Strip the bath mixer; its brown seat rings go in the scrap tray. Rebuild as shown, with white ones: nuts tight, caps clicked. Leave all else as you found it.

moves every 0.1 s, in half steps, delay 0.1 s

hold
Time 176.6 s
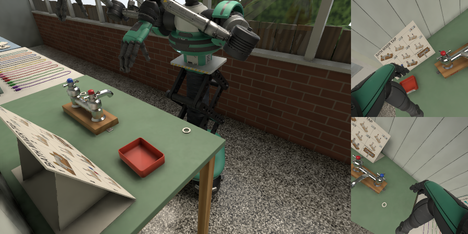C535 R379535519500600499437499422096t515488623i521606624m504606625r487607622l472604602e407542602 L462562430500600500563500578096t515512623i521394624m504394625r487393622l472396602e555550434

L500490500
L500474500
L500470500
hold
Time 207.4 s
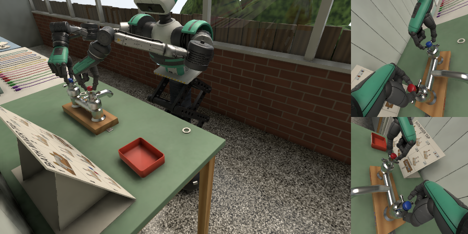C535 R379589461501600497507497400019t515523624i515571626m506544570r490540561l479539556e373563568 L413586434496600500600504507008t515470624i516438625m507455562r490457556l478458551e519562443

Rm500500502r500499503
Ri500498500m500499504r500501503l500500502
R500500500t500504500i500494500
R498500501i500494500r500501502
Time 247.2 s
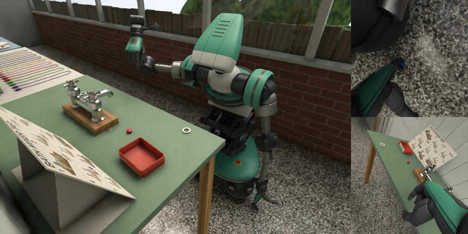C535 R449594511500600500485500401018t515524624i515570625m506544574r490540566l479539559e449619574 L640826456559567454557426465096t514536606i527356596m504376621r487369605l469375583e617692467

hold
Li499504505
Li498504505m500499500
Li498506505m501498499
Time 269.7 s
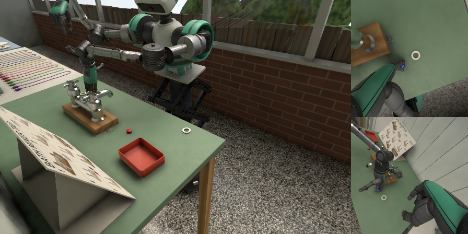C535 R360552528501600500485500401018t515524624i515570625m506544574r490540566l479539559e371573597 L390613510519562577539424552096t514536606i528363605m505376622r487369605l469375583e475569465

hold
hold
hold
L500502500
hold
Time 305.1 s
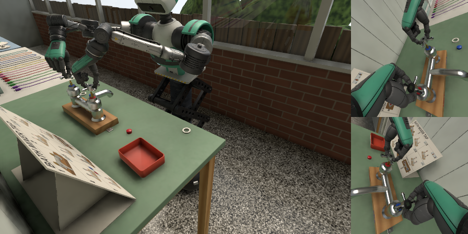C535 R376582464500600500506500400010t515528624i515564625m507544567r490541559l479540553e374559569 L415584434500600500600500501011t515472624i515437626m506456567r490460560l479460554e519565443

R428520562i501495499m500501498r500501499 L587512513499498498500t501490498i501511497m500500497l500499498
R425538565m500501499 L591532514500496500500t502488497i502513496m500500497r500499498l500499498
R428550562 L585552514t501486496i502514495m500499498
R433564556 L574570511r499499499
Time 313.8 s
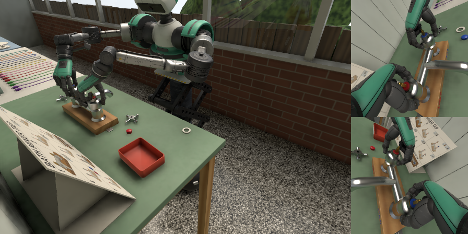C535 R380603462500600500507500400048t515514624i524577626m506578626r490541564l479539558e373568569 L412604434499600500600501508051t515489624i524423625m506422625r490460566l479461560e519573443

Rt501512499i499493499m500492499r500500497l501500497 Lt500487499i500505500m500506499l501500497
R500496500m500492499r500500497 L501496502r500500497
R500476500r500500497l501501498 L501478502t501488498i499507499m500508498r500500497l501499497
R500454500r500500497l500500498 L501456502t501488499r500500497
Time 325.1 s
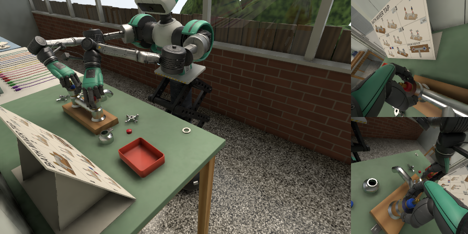C535 R379603461500600499590500457040t515518624i524573626m506572626r490543556l478542551e383568547 L413604433500600500492500600040t515482624i525428626m506427626r490457556l478458551e497568449

R501500502502596501500t500499500i499502500m500503500e449506599 L502498499500596500500t500502500i500498500m501499500e583506469
R503500503500612500500t501498500i500503500m500503500 L504498501500610500500t500502500i500497500m500498500
R503498503498614501500t501496500i500506500m500505500r500498504l500499503 L504498501500614500500t499504500i500495500m500494500r500502503l500501503
R502500501498612501500t500497500i500505500 L502500499501610502500t500503500i499496500r500503504e569514485
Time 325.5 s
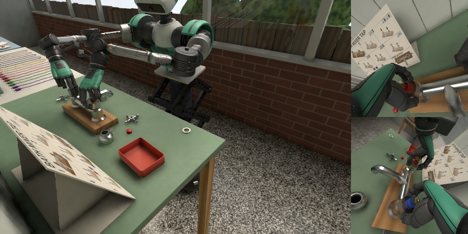C535 R379603461500600500542501409045t516516624i524576626m506576626r490543556l478542551e374568566 L413603434501600500557499582045t516484624i525425626m507424626r490457556l478458551e513570444

R502500499498608501500t499499500i500502500r500498507l501498506 L499500498501608502500t500501500i499497500m500498500r500502506l501502506
R500500500500608500500i500499500l500499503e501466504 L499500498502608501500t500499500l500501503
R500498500500608500500l500500503 L500498500502608501500l500500503
R500498500501610502500t500501500r500500502l500500502e517466456 L502498499502610501500r500500502l500500502
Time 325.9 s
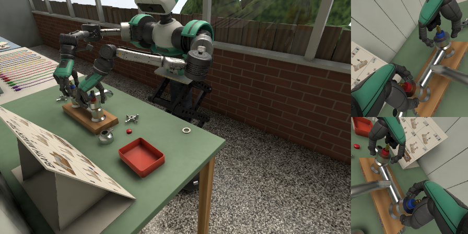C535 R379603462501600500468500405050t515514624i524579626m506579626r490541563l478540556e374562568 L412603434501600500598499520050t515486624i524421626m507421626r490459562l478460556e518573443

R500498500501614502500r500500502 L502500499502612501500r500500502
R498496499501618504500r500500502 L500500500502616501500r500500502
R498498499501612504500r500500502l501500501e544482411 L500500500502612501500r500500502l501500501
R498498501501602504500 L499500502501602502500r500500502
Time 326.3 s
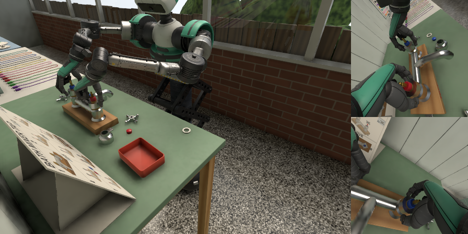C535 R379603461501600499410500456049t515515624i524579626m506579626r490540565l478540558e380558554 L413603433500600500583500444050t515486625i524421626m507421626r490460564l478460558e504574446

R501496502502574501500 L501498502500574500500
R503500503502538501500l500499501 L501498504500538500500l500501501
hold
hold
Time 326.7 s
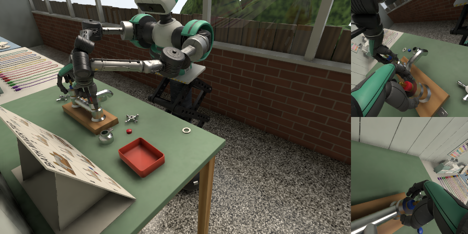C535 R379603461500600499400500498049t515515624i524579626m506579626r490540566l479539559e385557546 L412603434499600501551501414050t515486625i524421626m507421626r490460566l479461559e492570451

R502498499502500499500
hold
hold
Rt500506500i500494500m500494500 Lt500494500i500506500m500507500
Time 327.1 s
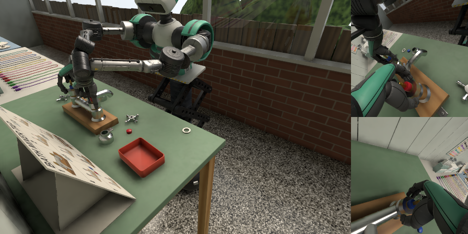C535 R379603461500600500400500498049t515515624i524579626m506579626r490540566l479539560e385557545 L413603434500600500552500414050t515486625i524421626m507421626r490460566l478461560e492570451

R501500502500498500500t500511500i500489500m500488500 L500498500499498498500t500489500i500511500m500512500
R501500502500492500500t500512500i500488500m500487500 L500498500499492498500t500488500i500512500m500513500
R498500501500484500500t500501500i500496500m500497500 L501500502500484500500t500499500i500507500m500502499
R500500500502458499500t500507498i499497499m500498498r500500499l500500499 L502500499500458500500t500492498i499502499m499504497r500500499l500500499
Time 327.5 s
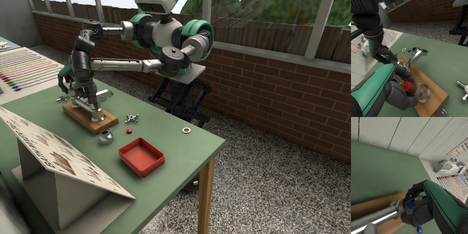C535 R379603461500600500400500494039t516518625i524572626m506572627r490540566l479539560e384557547 L412603434500600500555500416040t515483625i524429626m507428627r490460566l478461560e494571450

R500502500501432498500t500515497i499495498m500496497r500500497l501500497e466498557 L501500498500432500500t502484496i499503498m499506496r500500497l501500497e582520465
R501500502499406498500t500520496i499493498m500493497 L501500498498406501500t503479496i498506498m499509497
R501500502499392498500i499492498r500500497l501501497 L500498500498390501500t502482496i498508498r500500497l501499497
R501500502499386498500t500519496i499491498m500492498r500500497l501501497e466520580 L500498500500384500500i498510498m500510497r500500497l501499497
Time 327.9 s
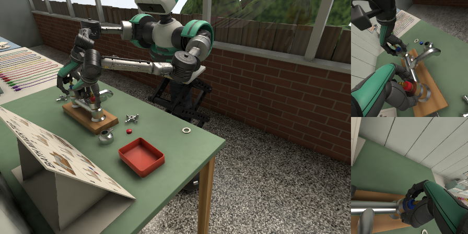C535 R379603461500600501416500446038t516519624i524573625m506572625r490540564l479539557e377559560 L413603433501600499589499454039t515481624i524427625m506427625r490460563l479461557e512574444

R501500502499386498500r500500497 L498498501501386502500
R501500502497388497500r500500497l500500498 L500498500499390502500r500500497l500500498
R501500502497390497500 L501498502499392502500e504474499
R501500502499392498500m501491497r500501497l500500498 L502498499500392500500t502482497r500499497l500500498
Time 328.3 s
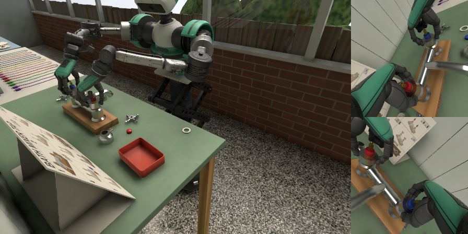C535 R379603462500600501479501402038t516520624i524573625m505573625r490540560l479540554e373564569 L413603433500600500595500531038t515481624i524428625m506428625r490460560l479460554e519571443

R501500502499392498500 L502498499500392500500
R500498500499390496500 L502498499499390498500
R498498501499386496500i498490498r499501498l500501499 L502498499499386498500r499499498l500499499e417480521
R500498500499390498500e543498401 L502498499498390499500
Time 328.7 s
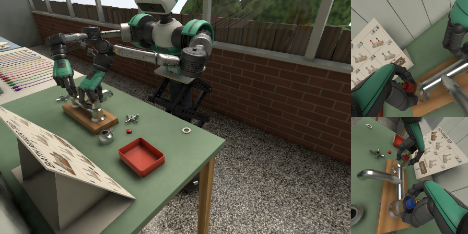C535 R379603462500600501553501415038t516520624i524573625m506573625r490541558l479540552e376569559 L413603433500600501548499588038t515481624i524428625m506428625r490459558l479460552e507567445

R500498500499402498500 L502498499498400499500
R500496500500430500500t499517496m500491498r500501499l500501499 L502498501499428498500i499508498m500509498r500499499l500499499
R502496501500464500500 L502498501499464498500
hold
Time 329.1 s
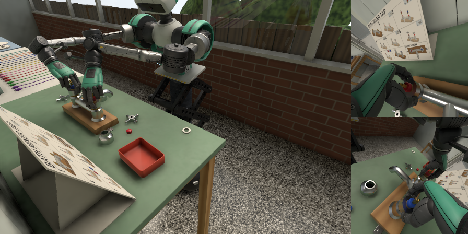C535 R379603462501600500591500459038t516520624i524573625m506573625r490542556l478541551e385567544 L413603433499600500489500599039t514482624i524428625m506428625r490458556l478459551e495566450

L502498501499498498500
R500498500
hold
hold
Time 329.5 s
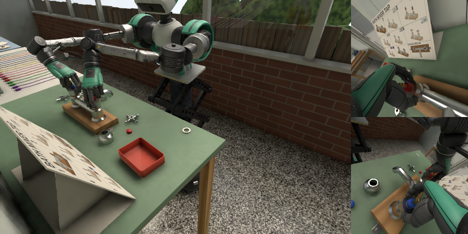C535 R379603462500600500592500461038t515520624i524573625m506573625r490542556l478542551e386567543 L413603433500600500488500599039t515481624i524428625m506428626r490458556l478458551e495566450

R500498500500502500500t500509499i499495499m500495499 L502498499500502500500t501490499i499504500m500505499
R500498500500510500500t500499500i500499500m500499500 L502498499500510500500t499500500i500501500m500501500
R500498500500538500500i500501500m500501500 L500498500500538500500t500501500i500499500m500499500
R500500500501570502500t500499500i500502500m500502500e450510582 L500498500500570500500t499501500i500498500m500498500
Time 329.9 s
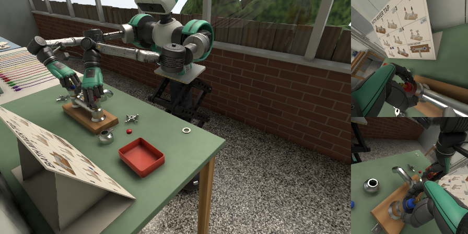C535 R379603462500600500590500456041t515518624i524574625m506573626r490542556l478542551e383568547 L413603433500600500493500600041t516483625i524427626m506428626r490458556l478458551e497566449

R501500502501596502500t500499500i500502500m500503500 L501498502500596500500t499501500i500498500m500497500e583504469
R501500504500610500500t501498500i500503500m500503500 L501498502500610500500t499502500i500497500m500497500
R502498501498612501500t500497500i500504500m500503500 L501498502502610501500t500503500i500496500m500495500r500500503l500501503
R502500501498608501500i500503500 L501500502502606501500t500501500i500496500r500501504
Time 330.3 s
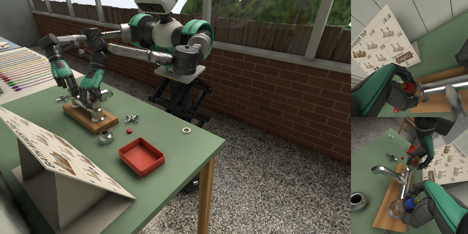C535 R379603462500600501543501410045t515516624i524577625m506577626r490542556l478542551e374567565 L413603433501600499557500582046t515485625i524425625m506424626r490458556l478458551e513568444

R502500499498604501500t500499500m500502500r500500503l500499504e493464535 L501500502502604501500r500503504l501502506e547514491
R500500500498602501500r500499504l500499503 L498498501501604502500r500501505
R500498500499604502500r500498507l501498505 L498498501501606502500l500500503
R500498500501608502500i499500500r500499504l500500503 L500500500502608501500r500500504l500500502
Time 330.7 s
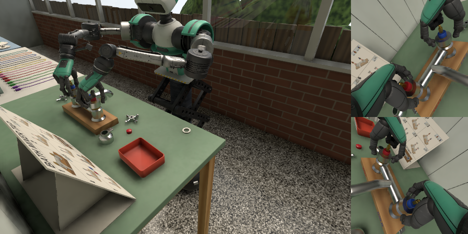C535 R379603462500600500472500404049t515515624i524579625m506579626r490542559l478541554e374561569 L413603434501600499597499523050t515486625i524421625m506421626r490460562l479461557e519571443

R498500499501614502500r500500504l500500503e524472437 L500500500502612501500r500500502l500500502
R498500499501616502500r500500502l500500503 L500500500502616501500i499500500r500500502
R500498500501614502500r500500502l500500502e542478413 L499500502502614501500
R500498500502604501500r500500502 L499498502502604501500r500500501
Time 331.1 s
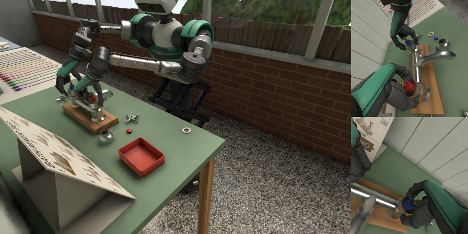C535 R379603462501600499412500453049t515514624i523579625m506579626r490541564l478540558e379556555 L413603433501600499585499447050t515486625i524421625m506421626r490459565l478460559e505573446

R501496502502582501500r500500502l501500501 L499496502502582499500
R502500501502546501500r500499501 L501498504500544500500
L501498502
Rl500499501
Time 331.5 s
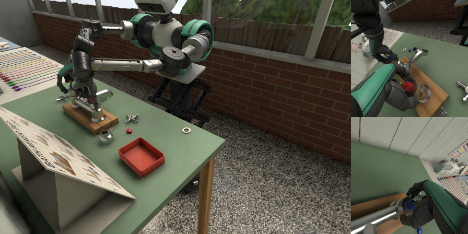C535 R379603461500600499400500498049t515514624i523579625m506579626r490540566l479540559e385556546 L412603434500600500552501414050t515486625i523421625m506421626r490460566l478460559e493570451

L500500500499500498500
R501500502
hold
Rt500505500i500496500m500495500 Lt500495500i500504500m500506500
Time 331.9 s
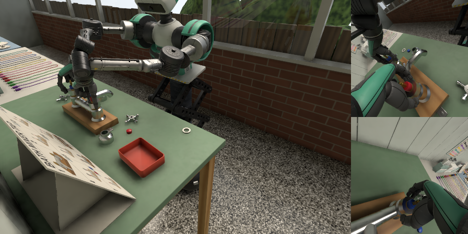C535 R379603462500600500400500498049t515514624i523579625m506579626r490540566l478539560e385556546 L413603434500600500552500414050t515486625i523421625m506421626r490460566l478460559e492570452

Rt500510500i500490500m500489500 Lt500490500i500510500m500511500
R500498500500496500500t500512500i500488500m500487500 L502498501500496500500t500488500i500512500m501513500
R500498500500490500500t500499500i500488500m500487500 L501498502500490500500t500501500i500512500m501510500
R500500500500476500500t500506499i500498499m500498498l500500499 L500498500500476500500t501493498i500501499m500503498
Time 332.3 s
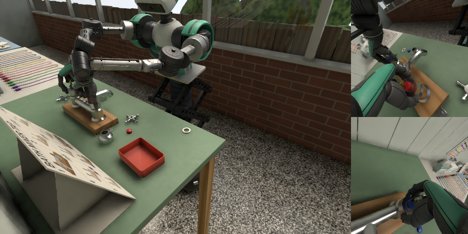C535 R379603462500600500400500496039t515517625i524572626m506571627r490540566l478539560e385556547 L413603434500600500553500415040t514483625i524428626m506428627r490460566l478460559e493570451

R502500499499450498500t501514497i499497498m500497497r500500498l501500497 L501500498498452501500t502484496i499502498m499505496r500500497l501500498e564514470
R504500501499424498500t501523495i499495498m500496496r500500497e465502560 L503500497498424501500t503476495i499503498m499506496
R502500501499402498500t501520496m500493498r500500497l501501497 L502498499500400500500t502479496i499507498m500508497r500500497l501500497
R502500501499388498500t501519496i499491498m500491497r500500497l501500497e463510583 L501496502501388502500i499509498m500510497r500500497
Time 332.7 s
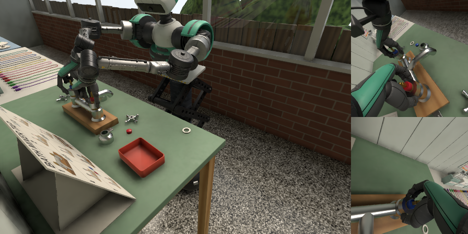C535 R379603462500600501409500458038t515519624i523573625m506572625r490540564l479539557e378557558 L413603433501600499582499442039t515481624i524427625m506427625r490460563l479460557e509573445

R501500502499386498500i499490498r500500497l501500498 L499496502499386502500t502482496l500500498
R502500501499388498500r500500497l500500498 L501496502499388502500r500500497l500500498
R502500501499392498500 L501496502501392502500
R502500501499394496500r500501497l500500498 L501496502501394502500t504482496r500499497l500499498
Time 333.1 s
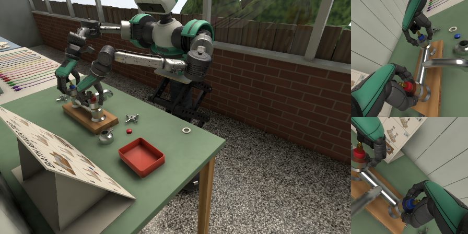C535 R379603462500600501467501406038t515519624i523573625m506572625r490540560l479539554e373561569 L413603433501600500598499518038t514481624i524428625m506428625r490460560l479460555e520570442

R502498501499396496500 L501496502498396501500e472474504
R502498501499398498500r500501498l500501498 L501496502498398501500r500499498l500499498
R502498501499394498500e517520443 L502496501498394499500
R501498502499386498500r499501499 L502496499499388498500r500499498l500499498
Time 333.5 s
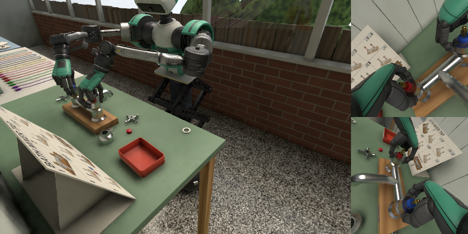C535 R379603461500600501537501407038t515519624i523573625m506572625r490541558l479540552e375567563 L413603433500600501562500578038t515481624i524428625m506428625r490459558l478459552e512566444

R501498502499390498500 L502496499499390498500
R501498502499404498500r500501499l500501499 L502496501498402499500e418490533
R501496502498434501500 L501496502498432499500
R501496504498468501500 L501496502498468499500
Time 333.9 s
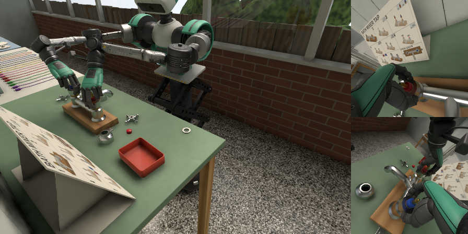C535 R379603461501600500589499454038t515519624i523573625m506572625r490542557l478541551e385567545 L413603433499600500496500600038t516481624i524428625m506428625r490458556l478458551e496565449

Rr499501499 L501496502499490498500
hold
hold
R501496502t502517497m500491498r500501500 Li498508499r499499500
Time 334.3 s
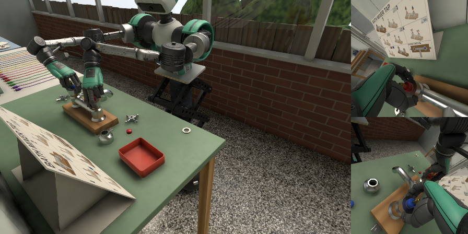C535 R379603462501600500592499461038t514519624i523573625m506572625r489542556l478541551e386567543 L413603433500600500487500599038t515481624i524428625m506428625r490458556l478458551e495565450

R501496502501502502500t501508499i500495499m500496499 L500496500500502500500t501491499i499504500m500504499r500499500
R501498502501510502500t500499500i500501500m500500499r500499500 L500496500500510500500t500501500i501500500m500500501r500501500
R499498502501538502500m500501500r500499500 L501496502500538500500i500499500m500499500r500501500
R499498502501570502500t500499500i500502500m500502500e448508583 L501498502500570500500t500501500i500498500m500498500
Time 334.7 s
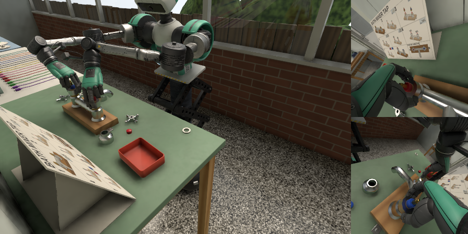C535 R379603461500600500588500452041t514517624i524574625m506573625r490542556l478541551e383567547 L413603433500600500499500600042t516483624i525427625m506427626r490458556l478458551e497565449

R499500502500598500500t501499500i500502500m500502500 L501500502500596500500t500501500i500497500m500498499e585504468
R501502502500612500500t501497500i500503500m500502500 L501500502500610500500t499503500i500497500m500497500
R502500501498612501500i499504500m500503500 L501498502501612502500i500497500m500497500
R502500501498608501500i500503500 L501500502502608501500t500502500m500496500r500500503l500501501
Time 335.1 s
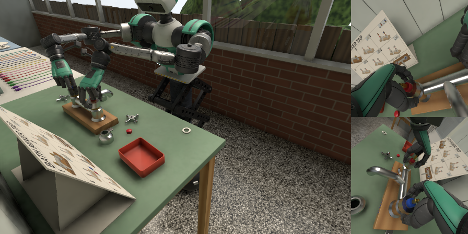C535 R379603462500600501534501406047t515515624i524578626m506577626r490542556l478541551e374566565 L413603434501600500565500576047t515486624i524423625m506424626r490458556l478458551e513567444

R502498499498604501500t500499500i500501500 L501500502502604501500t500500499i500498500r500501504l501502505
R500498500498604501500m500501500r500500503l500499504e501460510 L498500501501602502500t500499500r500501507l500501504e526516495
R500500500501604502500r500499504l500499503 L500502500501604502500l500501503
R500498500501608502500r500499507l501498506 L500500500502608499500m501500500r500500504l500500502
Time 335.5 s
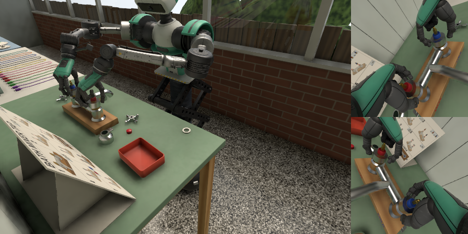C535 R379603462501600501463501407049t515514624i524579626m506578626r490541559l478540554e374559569 L413603434501600499599499514049t515485624i524422625m506421626r490460563l478460555e519570443

R499498498501612502500l500500503 L500500500502612499500i499500500r500500502
R498498499501616502500m501500500r500499504l500500503e534474422 L500500500502616501500r500500502l501500502
R498498501501614504500r500500502l500500502 L501502502502614501500r500500502
R500498500501604504500r500500502 L499500502502604501500l500500502
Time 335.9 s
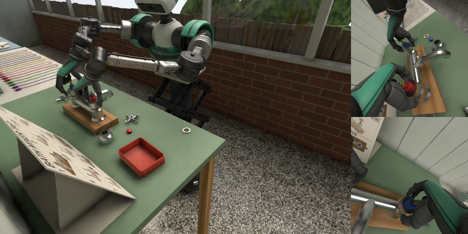C535 R379602462501600500408501461049t515514624i524579626m506579626r490540564l478540558e380555555 L413603434500600500579499439049t515485624i523422625m507421626r490460565l479460557e505573446

R502500501502582501500e543494430 L499500504502582499500
R502498501502546501500l501500501 L501498504500546500500
Ll500500501
hold
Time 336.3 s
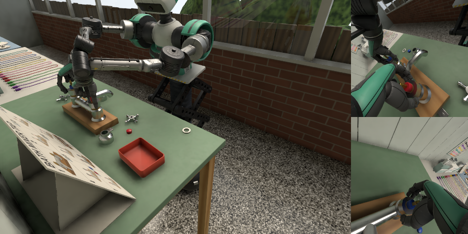C535 R379602462500600500400500498049t515514624i524579626m507579626r490540566l479540559e385554546 L413603434500600500551501414050t515486624i523422625m507421626r490460566l478460559e493570451

hold
Rt500505500i500495500m500495500 L499500498499498498500t500495500i500504500m500505500l501501501
R498500501500496500500t500510500i500490500m500489500 L498500499499496498500t500490500i500510500m500511500
R500500500500492500500t500512500i500488500m500487500 L500498500499492498500t500488500i500512500m500513500
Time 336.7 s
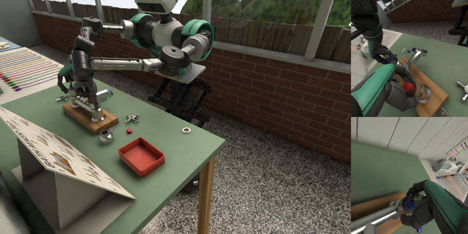C535 R379602462500600500400500497042t514517624i524574626m507574626r490540566l479540559e385554546 L413603434501600500552500415042t516483625i523426625m507426626r490460566l479461560e492569451

R500500500500484500500t501499500i500487500m500490500 L501498502498484501500t499501500i500512500m500513500
R500500500499458498500t501506499i500498499m499497498 L500500500498460501500t500495498i500501499m499502498l500500499
R502502501501430498500t501515497i499497498m499496497r500500497l500500498 L499500498498432501500t502486497i499502498m499503497r500500497l500500498e583516464
R504502501501406498500t500523495i499495497m499495496 L503500495500404500500t502477495i499503498m499504496l501500497
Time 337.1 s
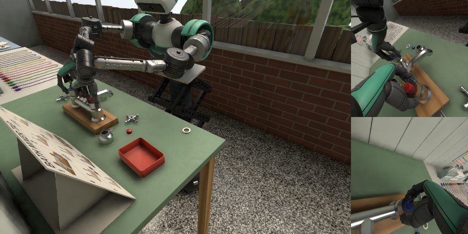C535 R379603462500600501405501470039t516517625i524572626m506571626r490540565l479540559e381554552 L412603434501600499573498432040t515484624i524429625m506429626r490460565l479461559e502572447

R504500501499392498500t500520496i499493498r500500497l501500497e460512582 L501498498501390502500t502479496i499506498m500507497r500500497
R502500501498388499500i499490498m500491497r500500497 L500496500499388502500i499509498m500510497r500500497l501500497
R502500501498390499500i499489498l501501498 L499496502499390502500t501483497r500500497
R502500501499394496500m501490497r500500497l500500498 L500496500501394502500r500500497l500500498
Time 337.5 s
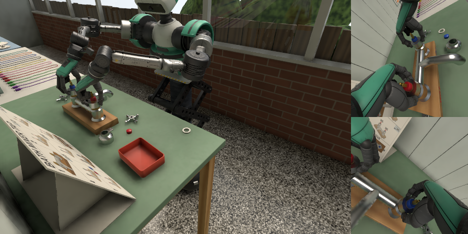C535 R379602462500600501452500413038t515520624i524573625m506572625r490540561l479540556e374558567 L413603433501600499600499502039t515481624i524428625m507428625r490460561l479461556e518571443

R502500501499396496500 L500496500501396502500t502482497r500500497l500500498e504472499
R502500501499396498500r500501497l500500498 L502496499498396501500
R502498501499396498500e504528476 L502496499498396501500r500499497l500499498
R502498501499394498500r500501498l500501498 L502496499500394500500
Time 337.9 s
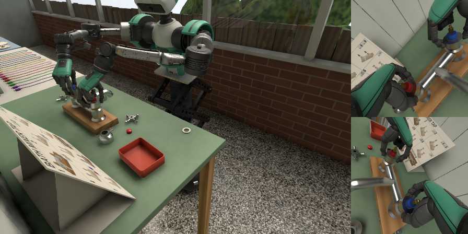C535 R379602462499600501522501402038t514520624i524573625m507572625r490541558l479540553e374565567 L413603433501600500574500568039t515482624i524429625m507428625r491460558l479461553e516566443

R502498501499390496500 L502496499500390500500
R501498502499388496500r500501498l500501498 L502496499498388501500r499499499l500499499e414480528
R501498502499398498500 L502496501498398499500
R503496503500418500500 L502496501498418499500
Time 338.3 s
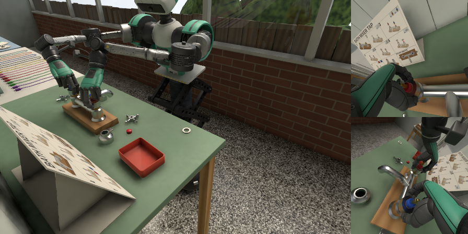C535 R379603461501600500583500444038t514520624i524573625m507572625r490542556l478541551e381567550 L413603433500600500508500600039t515482624i524429625m507428625r490459557l478459552e501563448

R503496503500454500500 L502496501499452498500t503481496r500499499l500499499
hold
hold
R501498502500500500500
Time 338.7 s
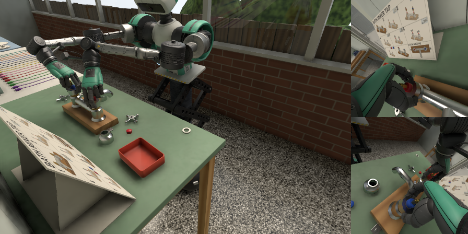C535 R379603462501600500592499462038t513519624i524572625m507572625r490542556l478541551e386566543 L413603433500600500487500599039t515482624i524429625m506428625r490458556l478458551e495563450

hold
hold
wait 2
R501498502500500500500
hold
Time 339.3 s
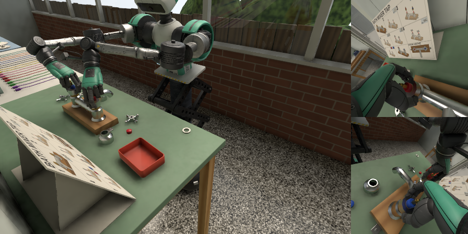C535 R379603461501600500593499462038t514519624i524572625m507572625r490542556l478541551e386566542 L413603433500600500487500599039t515482624i524429625m506428625r490458556l478458551e495563450

Rt503518497m499491498r499501500
hold
Rt502511498i499494499m500494499r500501500 Lt502489498i499505499m500505498
R501498502501504502500t500502500i500499500m501499500r501500500 L501498502500502500500t500498500i500501500m500501500
R499498502501520502500t500499500i500501500m501501500r501499500 L501498502500516500500t500501500i500499500m500499500
